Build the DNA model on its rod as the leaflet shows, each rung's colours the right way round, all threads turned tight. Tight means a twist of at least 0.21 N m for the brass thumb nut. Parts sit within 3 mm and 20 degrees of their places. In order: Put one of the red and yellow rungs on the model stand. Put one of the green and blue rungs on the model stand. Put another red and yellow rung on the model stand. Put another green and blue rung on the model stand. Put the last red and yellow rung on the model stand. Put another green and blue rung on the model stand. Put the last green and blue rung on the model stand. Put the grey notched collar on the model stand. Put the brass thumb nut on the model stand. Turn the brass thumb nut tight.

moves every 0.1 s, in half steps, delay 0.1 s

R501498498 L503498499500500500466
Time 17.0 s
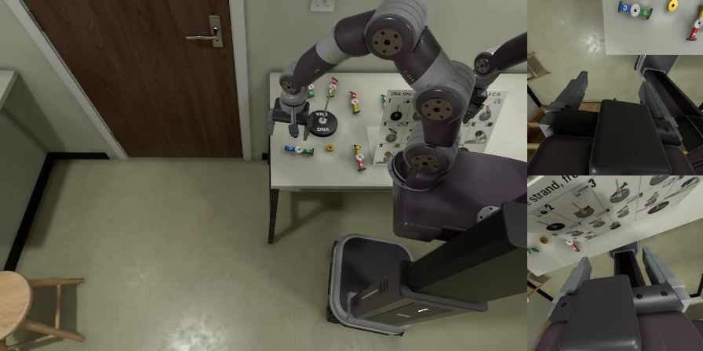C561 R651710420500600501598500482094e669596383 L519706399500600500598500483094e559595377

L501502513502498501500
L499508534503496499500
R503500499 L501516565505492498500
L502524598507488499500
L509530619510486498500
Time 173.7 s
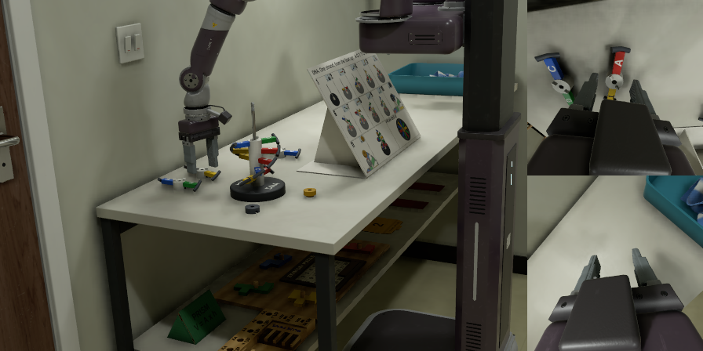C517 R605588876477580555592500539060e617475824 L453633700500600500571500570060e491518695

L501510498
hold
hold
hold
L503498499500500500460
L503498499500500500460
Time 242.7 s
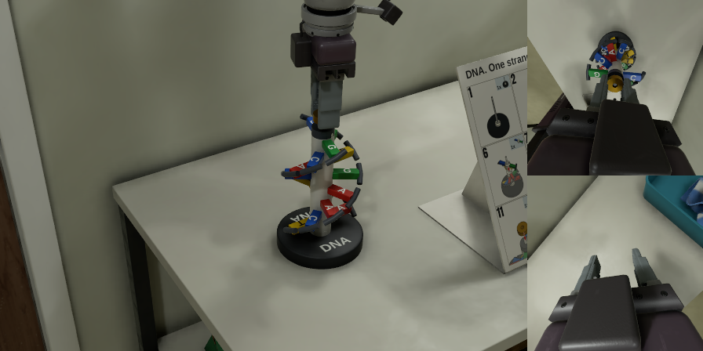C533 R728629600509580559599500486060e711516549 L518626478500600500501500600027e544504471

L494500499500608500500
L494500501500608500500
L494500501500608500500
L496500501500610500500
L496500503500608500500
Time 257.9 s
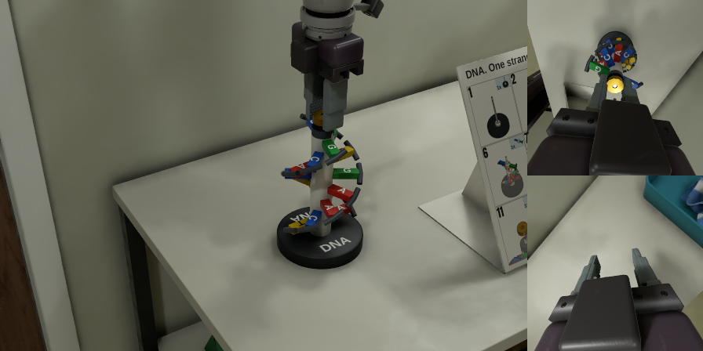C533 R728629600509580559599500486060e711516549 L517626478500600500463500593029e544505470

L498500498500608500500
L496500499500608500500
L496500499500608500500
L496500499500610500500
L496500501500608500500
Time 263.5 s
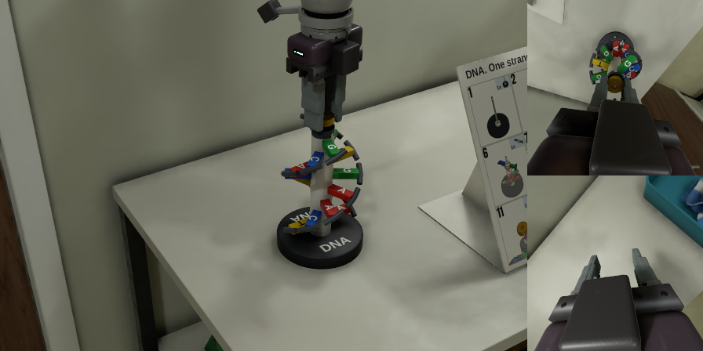C533 R728629600509580559599500486060e711516549 L517627478500600500428500431027e544505470

L500498498500572500500
L500498498500600500500
L500498498500608500500
L499498496502608500500
L499498496502608500500
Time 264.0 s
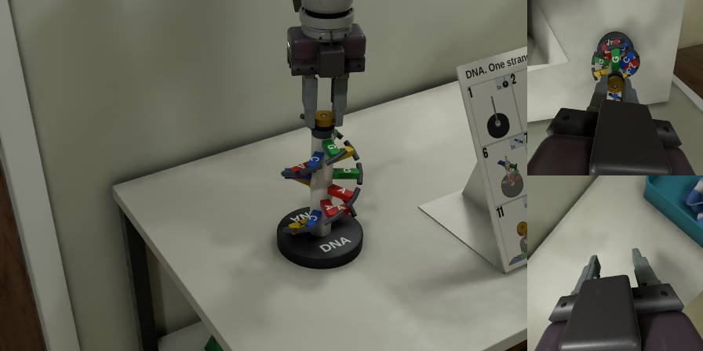C533 R728629600509580559599500486060e711516549 L517627478500600500400500508027e544505470

L499498496500608500500
L497498496500608500500
L497498496500590500500
L497498496500560500500
L498498498500542500500
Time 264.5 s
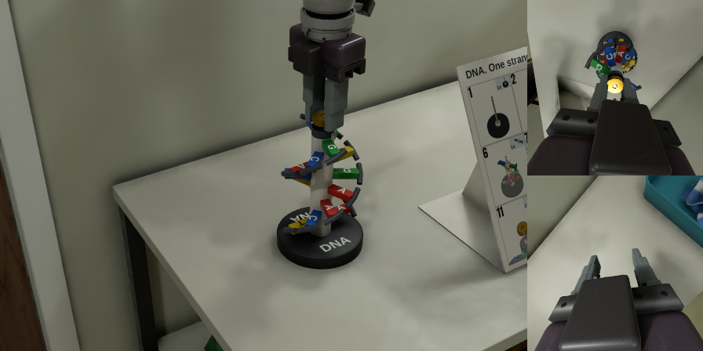C533 R728629600509580559599500486060e711516549 L517627478500600500440500580027e544505470

L498498498500536500500
L498498498500534500500
L498498498500536500500
L496498499500554500500
L496498499500582500500
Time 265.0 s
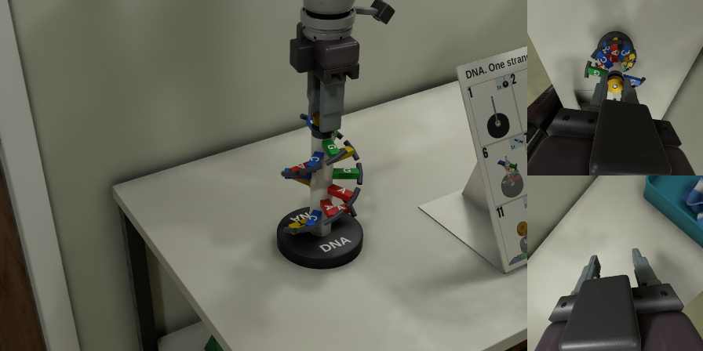C533 R728629600509580559599500486060e711516549 L517627478500600500476500597027e544505470

L496498499500602500500
L496498499500606500500
L496498499500588500500
L496498499500562500500
L496498501500542500500
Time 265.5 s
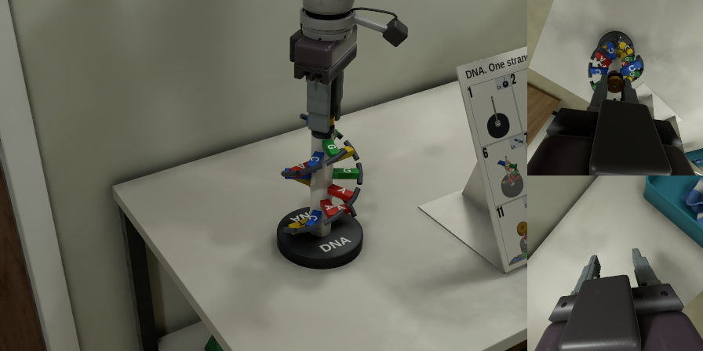C533 R728629600509580559599500486060e711516549 L517627478500600500554500584027e544506470

L496498501500536500500
L496498501500536500500
L496498501500536500500
L496498501500554500500
L496500501500584500500
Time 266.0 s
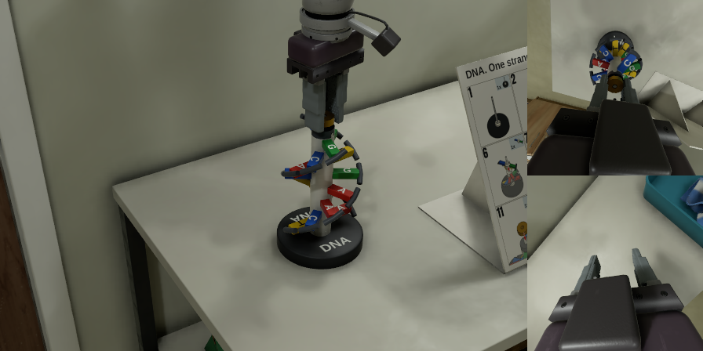C533 R728629600509580559599500486060e711516549 L517627478500600500582500557027e544506470

L498500500500602500500
L498500500500606500500
L498500500502608500500
L498500500502608500500
L498500502500610500500
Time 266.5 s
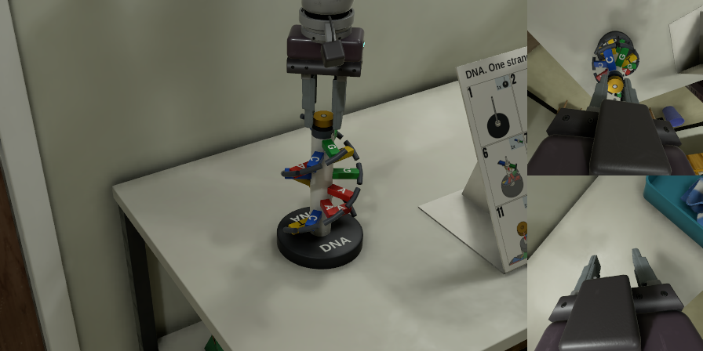C533 R728629600509580559599500486060e711516549 L517627478500600500593500464027e544506470

L500500502500608500500
L500500500502610500500
L500500500502608500500
L500500500500580500500
L500500500500536500500
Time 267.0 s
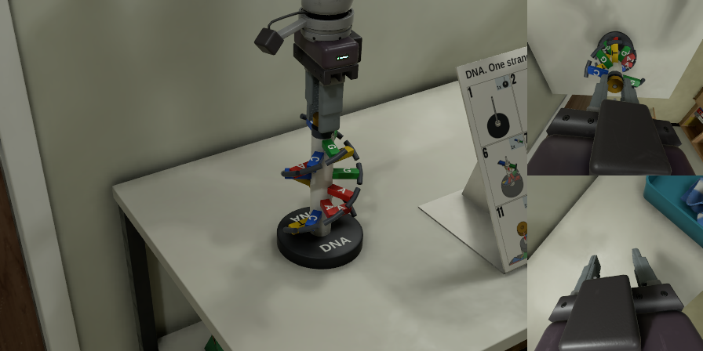C533 R728629600509580559599500486060e711516549 L517627478500600500527500404027e544506470

hold
hold
L500500500500500500515
hold
hold
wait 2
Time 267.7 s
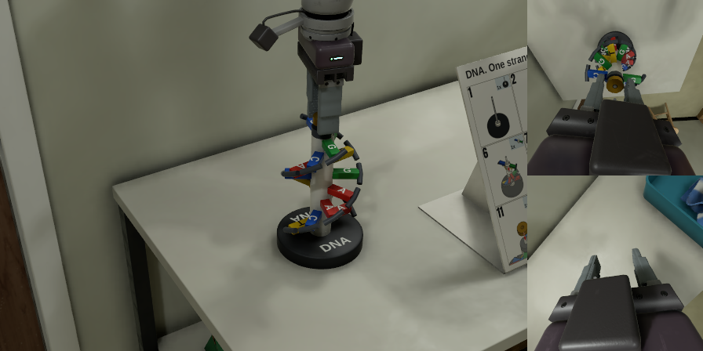C533 R728629600509580559599500486060e711516549 L517627478500600500523500403042e544506470

hold
L502498498500490500500
L502498498500452500500
L500498498500414500500
L500498498500398500500
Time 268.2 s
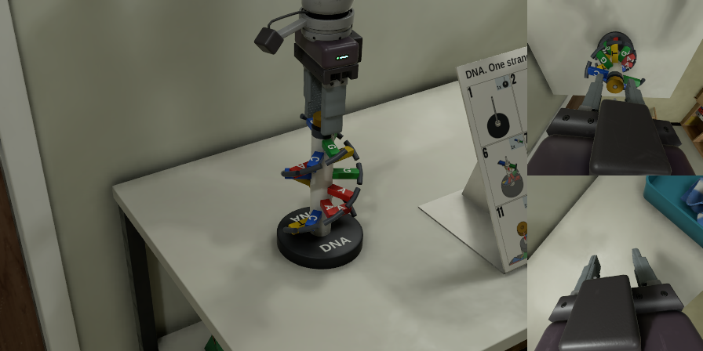C533 R728629600509580559599500486060e711516549 L517627478500600500553500415042e544506470

L500500498500394500500
L502500498500396500500
L500500498500396500500
L500498500500394500500
L500498500500394500500
